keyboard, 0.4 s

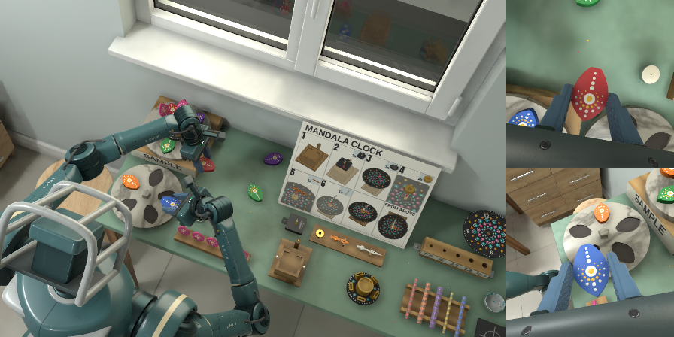R -126 1595 788, -63 66 40, 54 0 84, 43. L -43 1636 951, 23 97 -10, -40 0 -92, 42. Base. Camera 1759, 6 87 50, 100 -7 0

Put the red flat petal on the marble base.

R> x11 L> x11 B -6 64 -5.1
